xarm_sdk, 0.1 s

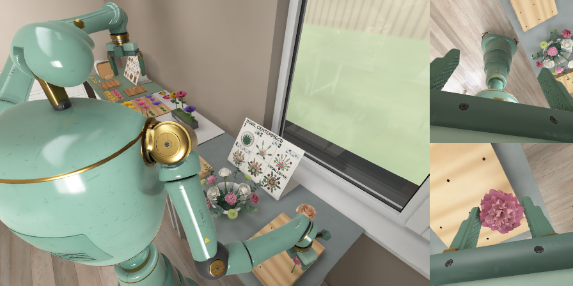R 11 -629 991, 7 -15 -99, -88 -47 1, 56. L 486 68 1493, 0 0 -100, 0 -100 0, 110. Base. Camera -399 -400 1816, 79 10 -61, 11 -99 -3
right.set_servo_cartesian([11.2, -629.1, 991.1, 179.4, -9.3, -61.9])
right.set_gripper_position(435)
left.set_servo_cartesian([486.0, 68.5, 1493.3, -180.0, 0.2, 0.0])
left.set_gripper_position(850)
base.move(0.0, 0.0, 0.0)

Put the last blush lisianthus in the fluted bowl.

right.set_servo_cartesian([11.4, -629.2, 993.8, 179.4, -9.2, -61.8])
right.set_gripper_position(360)
left.set_servo_cartesian([486.0, 68.6, 1493.3, -180.0, 0.2, 0.0])
base.move(-0.2, 0.1, 0.0)
